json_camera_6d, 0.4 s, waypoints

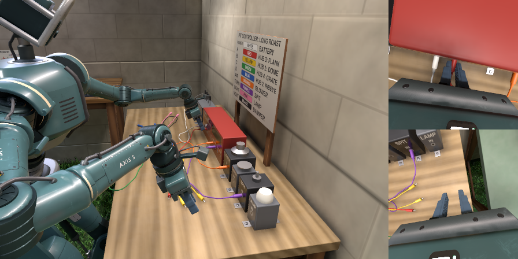R -6 189 671, 39 81 44, 20 39 -90, 26. L 39 -12 1351, 39 81 43, 18 39 -90, 11. Base. Camera 579, 1 -92 -40
{"right": {"position": [-0.006, 0.189, 0.671], "rotation": [0.899, -0.437, 0.006, 0.196, 0.392, -0.899], "gripper": 0.026}, "left": {"position": [0.039, -0.012, 1.351], "rotation": [0.903, -0.429, -0.010, 0.177, 0.392, -0.903], "gripper": 0.011}, "base": [0.000, 0.000, 0.000]}

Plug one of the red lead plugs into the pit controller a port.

{"right": {"position": [-0.006, 0.189, 0.671], "rotation": [0.899, -0.437, 0.006, 0.196, 0.392, -0.899], "gripper": 0.026}, "left": {"position": [0.041, -0.013, 1.351], "rotation": [0.903, -0.429, -0.011, 0.175, 0.392, -0.903], "gripper": 0.026}, "base": [0.000, 0.000, 0.000]}
